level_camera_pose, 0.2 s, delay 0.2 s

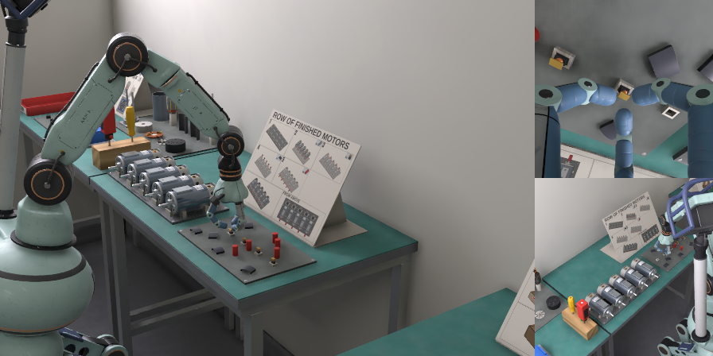R -96 893 1918, 0 100 0, -56 0 83, 19, tips 0 -17 133, 15 9 133, -15 9 132. Base. Camera 1722, 0 36 93, 100 0 0
R476723729500600500444500583019t500500500i500500500m500500500 B500500500

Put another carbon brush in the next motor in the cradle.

R476725729500600500444500583019
